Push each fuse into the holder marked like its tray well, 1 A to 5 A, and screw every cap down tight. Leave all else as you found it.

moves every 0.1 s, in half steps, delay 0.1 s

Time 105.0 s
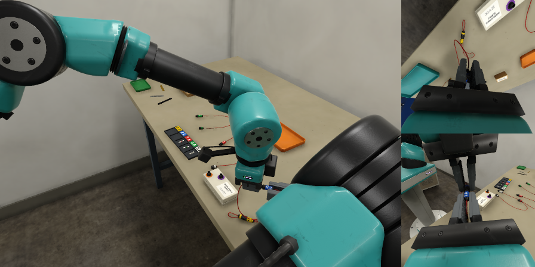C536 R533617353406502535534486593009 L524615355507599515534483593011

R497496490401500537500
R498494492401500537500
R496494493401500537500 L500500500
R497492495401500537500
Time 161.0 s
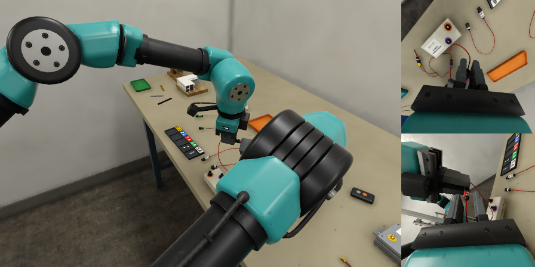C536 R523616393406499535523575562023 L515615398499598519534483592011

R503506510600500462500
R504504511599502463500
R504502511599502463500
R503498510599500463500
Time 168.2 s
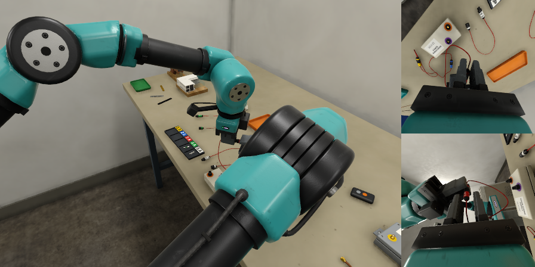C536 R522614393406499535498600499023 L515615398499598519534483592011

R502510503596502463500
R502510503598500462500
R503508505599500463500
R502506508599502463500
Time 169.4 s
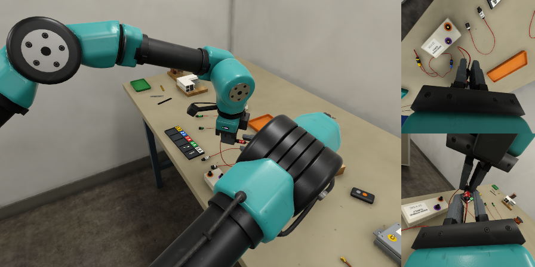C536 R524616398406499535525427564023 L515615398499598519534483592011

R502490503599502463500
R501490502599502463500
R500488500598500462500
R499488498598500462500
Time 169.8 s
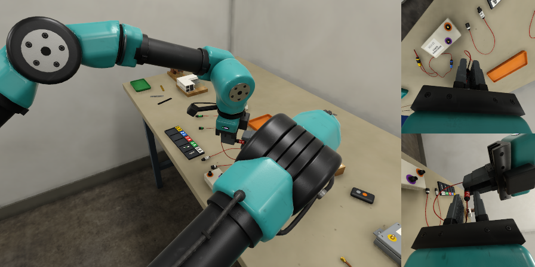C536 R525614398406499535499400495023 L515615398499598519534483592011

R498488497599502463500
R497492495595502465500
R498494492594502464500
R498494492594502464500
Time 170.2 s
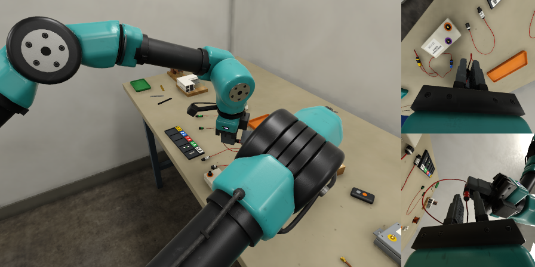C536 R524612397406499535474433430023 L515615398499598519534483592011

R497496490594500464500
R497498490594500464500
R497498490594502464500
R497502490596502463500
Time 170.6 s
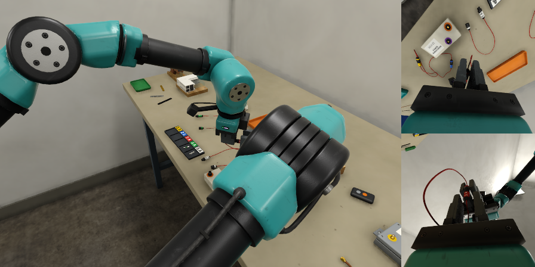C536 R524611395406499535465504407023 L515615398499598519534483592011

R495504491591500465500
R496504493572500473500
R499504494548500483477
R501502497523500492500
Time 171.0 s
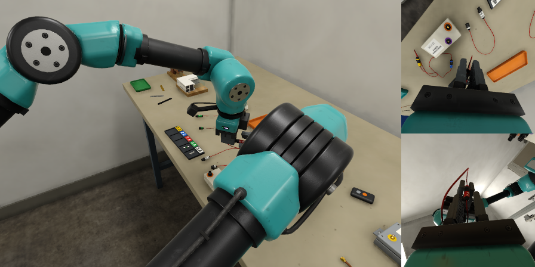C536 R523612393406499535472563428023 L515615398499598519534483592011

hold
hold
R500500500500500500500
hold
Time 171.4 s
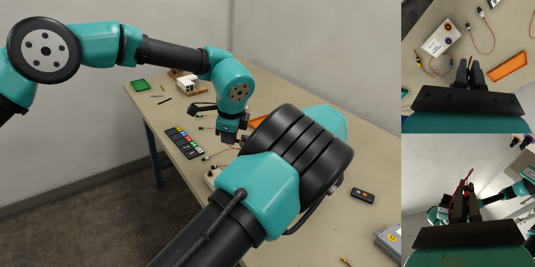C536 R523612393406499535474568432009 L515615398499598519534483592011

R500500500494500501500
R499498503469500510500
R501496506439500522500
R502496508421500530500
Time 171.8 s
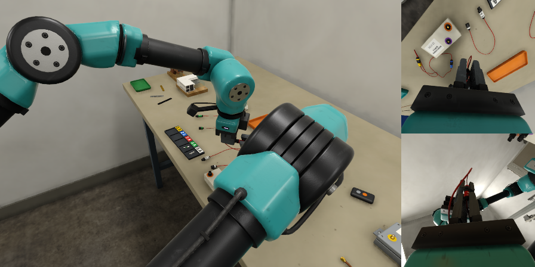C536 R523611394406499535469548418009 L515615398499598519534483592011

R503498510409500535500
R504500511406498536500
R504502511406498536500
R503504510405500535500
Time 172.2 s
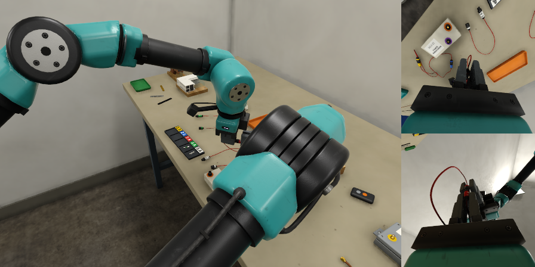C536 R524611396406499535466484407009 L515615398499598519534483592011

R502504508405500535500
R502506508405498535500
R501508506406498536500
R501510506406500536500
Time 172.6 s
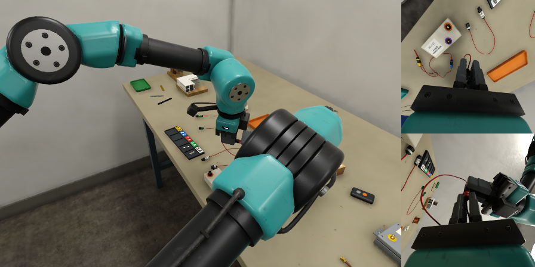C536 R525612398406499535479420444009 L515615398499598519534483592011

R499512503403498536500 L501500502
R500512500401498537500
R499510498401500537500
R498510497400498538500
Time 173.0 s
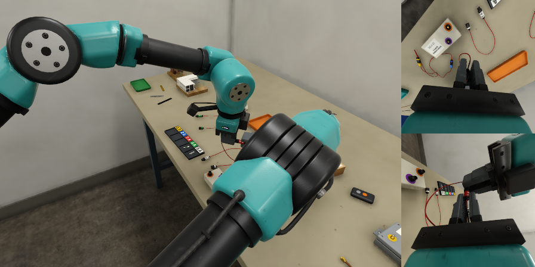C536 R525615398406499535510403523009 L515615398499598519534483592011

R497510495401498537500
R496510493403498536500
R495508491404498537500
R496506489400500538500
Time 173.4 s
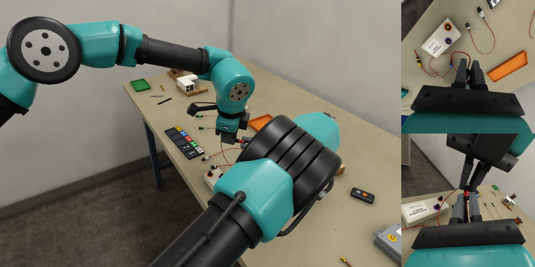C536 R524617397406499535529442576009 L515615398499598519534483592011

R496502489401498537500
R496500489401498537500
R496498489401498537500
R496496489401498537500
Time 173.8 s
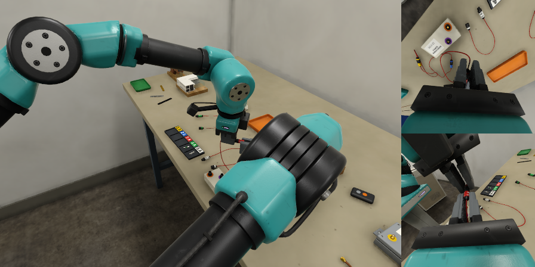C536 R523617395406499535534519592009 L515615398499598519534483592011

R495494491402498538500
R496492493401500539500
R496490493401498537500
R497490495403498536500
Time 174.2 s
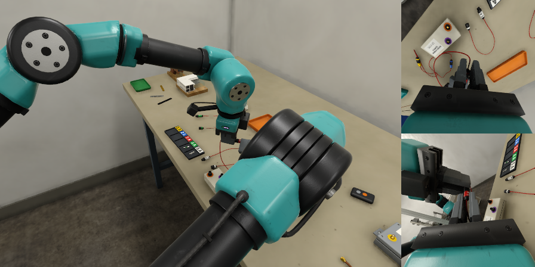C536 R522616393407499536518585550009 L515615398499598519534483592011

R499490498404498537500
R500490500411498534500
R500492500431500525500
R500494500455500518500
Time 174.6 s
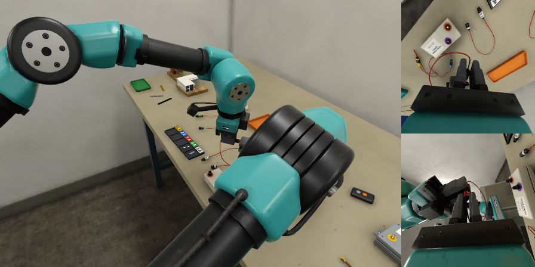C536 R522614393406499535493599484009 L515615398499598519534483592011

R500498500478500510500
hold
hold
hold
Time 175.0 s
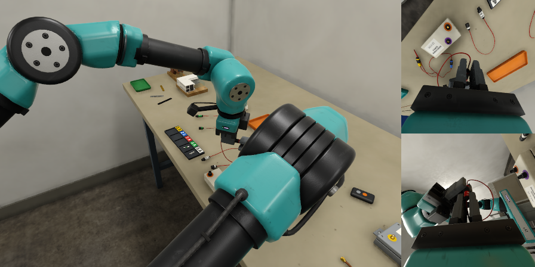C536 R522613393407499536487595470009 L515615398499598519534483592011

hold
hold
hold
R500500500500500500514
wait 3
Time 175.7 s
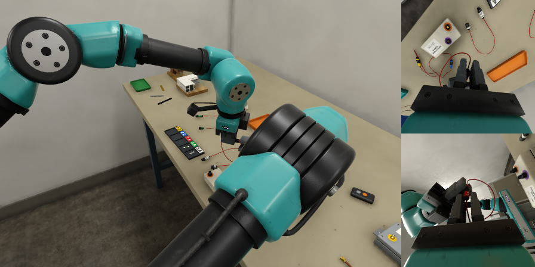C536 R522613393407499536488595470018 L515615398499598519534483592011

hold
hold
R500502500517500493500
R499506498545500482500
R500508500571500472500
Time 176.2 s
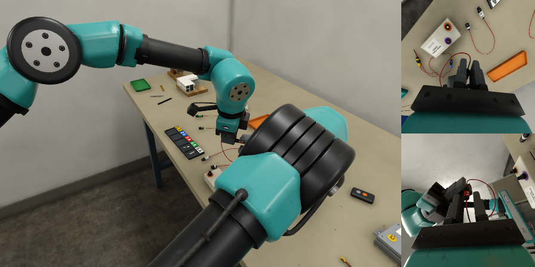C536 R522613393407499536490596475023 L515615398499598519534483592011

R501510502585500468500
R499512503593500466500
R500510504597502464500
R503508505599502463500
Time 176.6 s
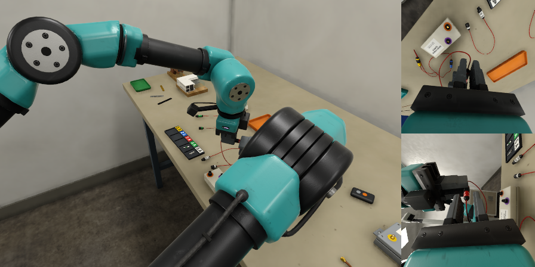C536 R522616393406499535515589544023 L515615398499598519534483592011

R504508507600502462500
R503506510598502462500
R504504511598502462500
R504502511600500462500
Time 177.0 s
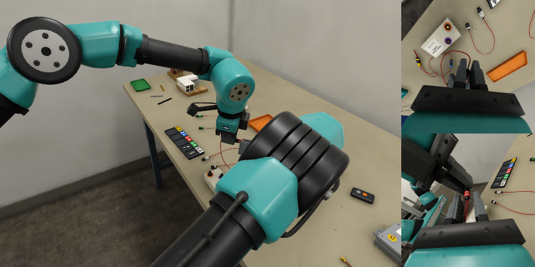C536 R523617394406499535532537587023 L515615398499598519534483592011

R503500510599500463500
R503496510599502463500
R503494510597502464500
R502494508598502462500
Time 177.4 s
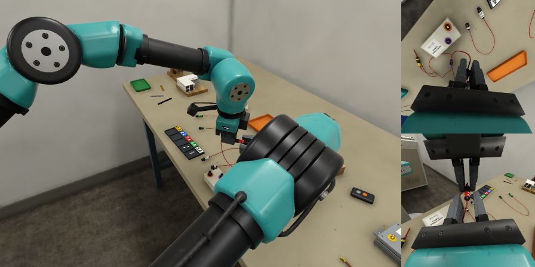C536 R524617397406499535532458585023 L515615398499598519534483592011

R503492505598502462500
R503490505600500462500
R502488503600500462500
R500488500599502463500
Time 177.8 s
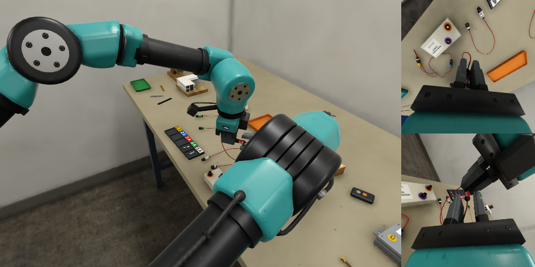C536 R524615398406499535512405530023 L515615398499598519534483592011

R499488498598502462500
R499490498596500463500
R498490497596500463500
R496492493595502465500
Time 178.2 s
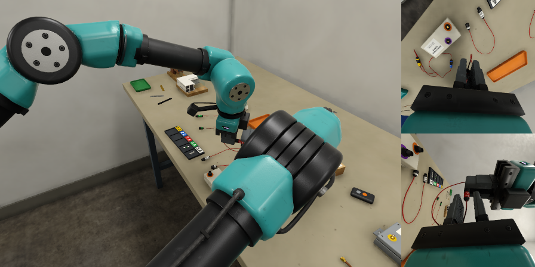C536 R524613398406500535485411458023 L515615398499598519534483592011

R497492490595502465500
R498496492594500464500
R497498490594500464500
R496498489594502464500
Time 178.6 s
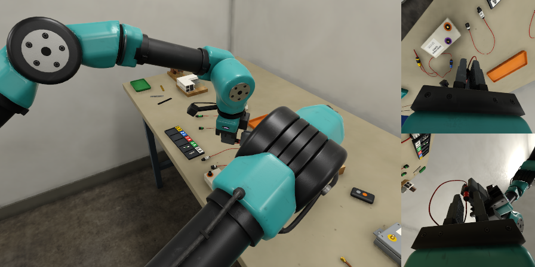C536 R524611396406499535466477409023 L515615398499598519534483592011

R497500490594502464500
R495504491594500464500
R498504492579500470500
R499502494557502480477
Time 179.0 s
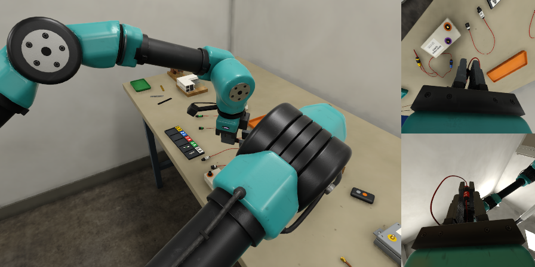C536 R523611394406499535469551419023 L515615398499598519534483592011

R498504497533500489500
R499502498513500495500
hold
hold
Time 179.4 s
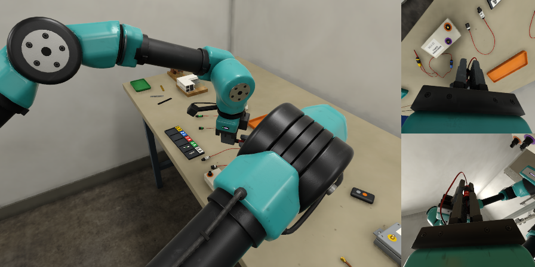C536 R523612393406499535474569432009 L515615398499598519534483592011

R501498502479500507500
R503496505449500519500
R504496507426498528500
R503498510413498533500
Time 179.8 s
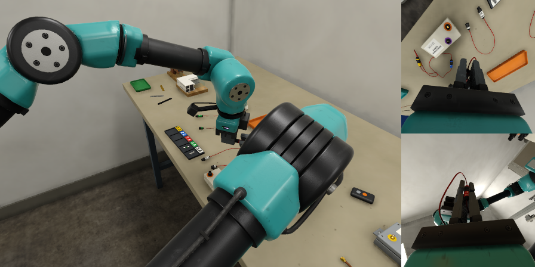C536 R523611394407499536470553421009 L515615398499598519534483592011

R503500510408500536500
R503502510406500536500
R503502510405498535500
R503504510405498535500
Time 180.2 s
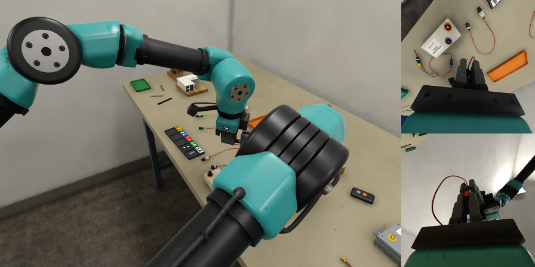C536 R524611396406499535465483408009 L515615398499598519534483592011

R502506508405500535500
R503508505405500535500
R503510505406498536500
R502512503404498537500
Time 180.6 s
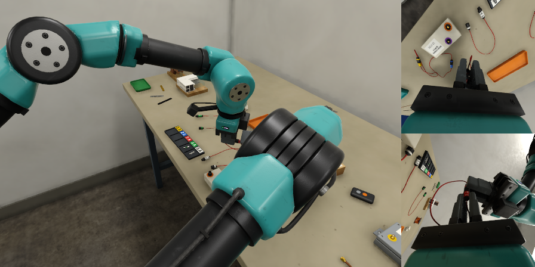C536 R524612398407499536480419445009 L515615398499598519534483592011

R500512500403498536500
R499510498401498537500
R498510497401498537500
R497510495401498537500
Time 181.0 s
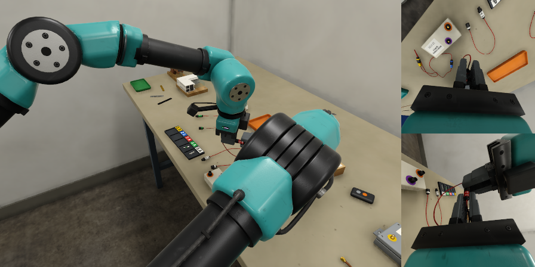C536 R524615398407499535510404525009 L515615398499598519534483592011

R498510492401498537500
R497508490402498538500
R497506490402498538500
R496504489400498538500
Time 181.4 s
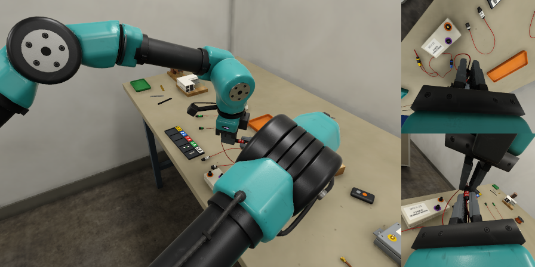C536 R524617397407499536532453582009 L515615398499598519534483592011

R496502489401498537500
R496498489402498538500
R496496489402498538500
R496494489400498538500
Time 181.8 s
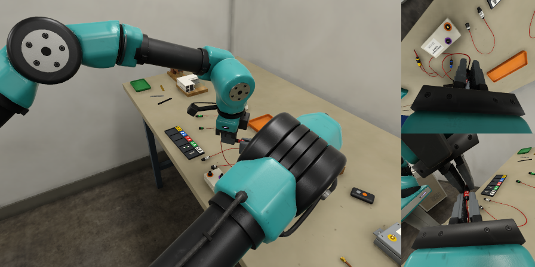C536 R523617395406499535534521591009 L515615398499598519534483592011

R497494490400498538500
R498492492402498538500
R499490494402498538500
R501488497401498537500
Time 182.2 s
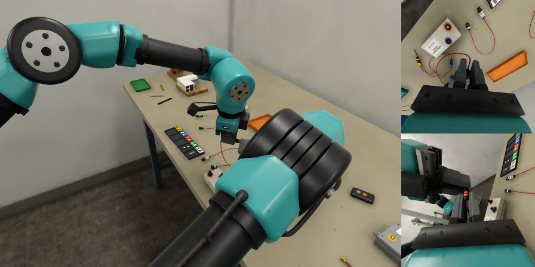C536 R522616393406499535518585550009 L515615398499598518534483592011

R500488500403500536500
R500492500421500530500
R500494500445500521500
R500496500470500512500
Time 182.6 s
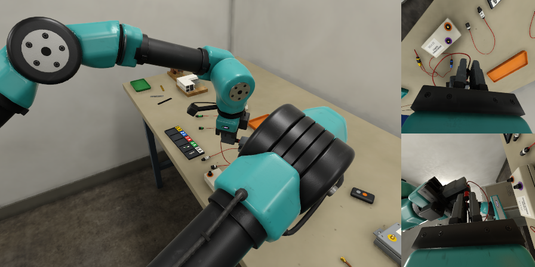C536 R522613393407499536493598483009 L515615398499598518534483593011

R500498500 L500500500502500499500
hold
R500500500500500500500
hold
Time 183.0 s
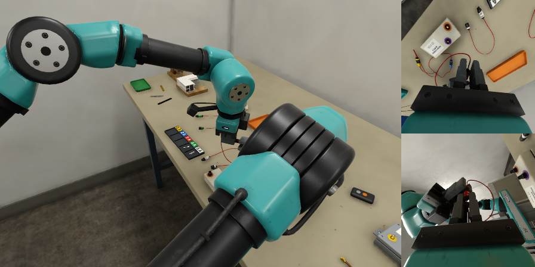C536 R522613393407499536488595470008 L515615398499598519534482592011

R500500500500500500513
hold
hold
hold
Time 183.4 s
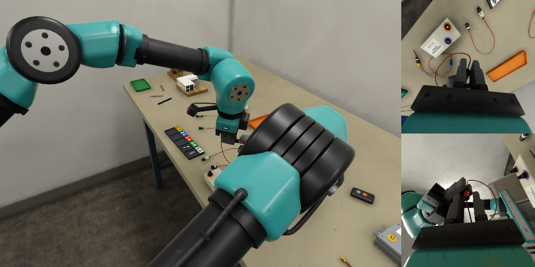C536 R522613393407499536488595470021 L515615398499598519534482592011

hold
R500502500521500493500
R499506498551500481500
R502510499573500471500
R503510501587500467500
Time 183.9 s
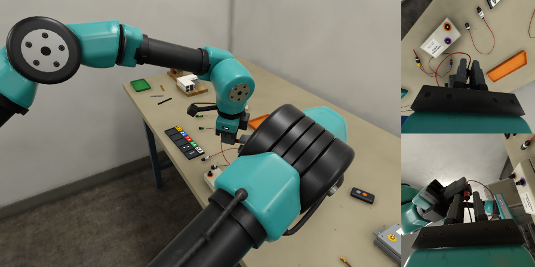C536 R522614393406499535494599488021 L515615398499598519534482592011

R504510503595502465500
R505510504599502463500
R506510503598502462500
R509508504598502462500
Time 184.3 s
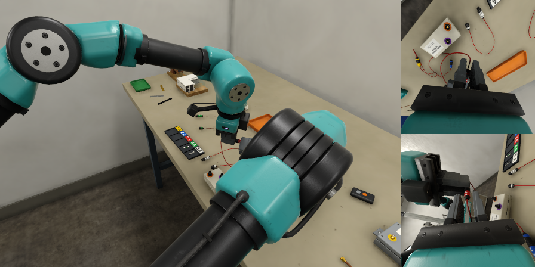C536 R523616393406499535519582554021 L515615398499598519534482592011

R515504506600500462500
R517504506602500461500
R521502504604502460500
R527498503606502459500
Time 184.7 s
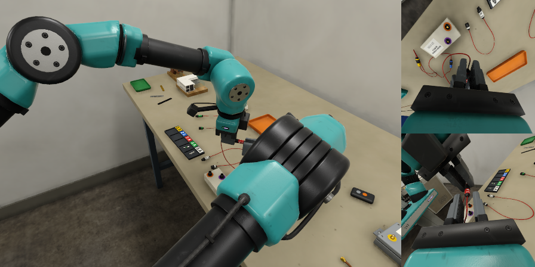C536 R526617394406499535535503594021 L515615398499598519534482592011

R528496501592500464500
R522498499566500475500
R517500497541500487500 L497500504498500501500
R514500497518500495500 L488502516
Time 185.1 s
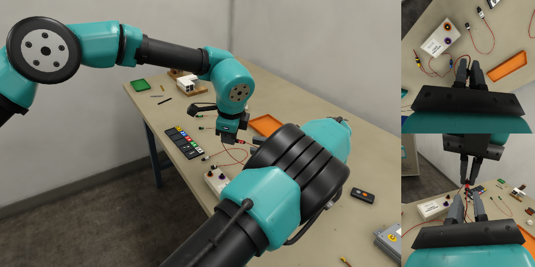C536 R531617394406500535529445578021 L515615398499598519534482592011

R517500493 L475506532497500504500
R525498491 L459512553494500506500
R528500489 L446516571492500507500
R523500492 L436518586490500508500
